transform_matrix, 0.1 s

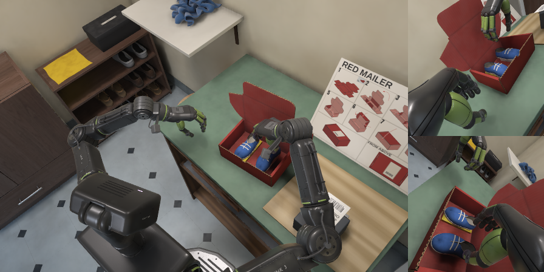R 539 -46 132, 9 5 -99, 17 98 7, 55, tips 15 14 124, 21 84 126, 4 84 125, -13 84 122, -27 86 110. L 453 202 118, 12 -25 -96, -82 52 -24, 32, tips 15 -23 125, 21 -70 125, 4 -70 125, -12 -71 121, -27 -73 109. Base. Camera 38 -400 1025, 36 49 -79, 65 -74 -17
right matrix: -0.981 0.172 0.093 0.539 0.177 0.983 0.055 -0.046 -0.082 0.070 -0.994 0.132; gripper: 0.055; thumb: 0.015 0.014 0.124; index: 0.021 0.084 0.126; middle: 0.004 0.084 0.125; ring: -0.013 0.084 0.122; little: -0.027 0.086 0.110
left matrix: -0.562 -0.818 0.124 0.453 -0.814 0.521 -0.255 0.202 0.144 -0.244 -0.959 0.118; gripper: 0.032; thumb: 0.015 -0.023 0.125; index: 0.021 -0.070 0.125; middle: 0.004 -0.070 0.125; ring: -0.012 -0.071 0.121; little: -0.027 -0.073 0.109
base: 0.000 0.000 0.000

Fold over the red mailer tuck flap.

right matrix: -0.944 0.315 0.100 0.539 0.324 0.942 0.092 -0.046 -0.065 0.119 -0.991 0.152; gripper: 0.049; thumb: 0.015 0.015 0.124; index: 0.021 0.083 0.126; middle: 0.004 0.083 0.125; ring: -0.013 0.082 0.122; little: -0.028 0.084 0.110
left matrix: -0.562 -0.818 0.124 0.453 -0.815 0.521 -0.254 0.202 0.144 -0.244 -0.959 0.117
